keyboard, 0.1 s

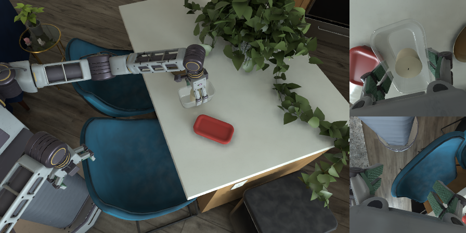R -331 813 256, -4 99 9, 64 -4 76, 112. L 106 879 623, 12 99 5, -36 0 93, 89. Camera 1876, 1 87 50, 100 -1 0

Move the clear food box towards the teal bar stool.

R> d9 f1 w9 i2 e5 j1 L> a14 r1 s14 x13
